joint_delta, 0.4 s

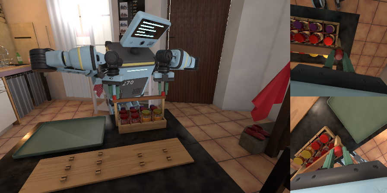R joints 150 63 -101 136 -71 91 119, 358 -253 932, -1 -1 -100, -73 -68 2, 26. L joints 127 15 -79 101 95 -101 -120, 458 11 934, 2 0 -100, 45 89 1, 26. Torso joints 318. Base. Camera 1021 -483 1172, -79 51 -33, 55 84 -1

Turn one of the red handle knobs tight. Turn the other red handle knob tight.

R502499496499498495597475 L502497498498502503394475 B500500500
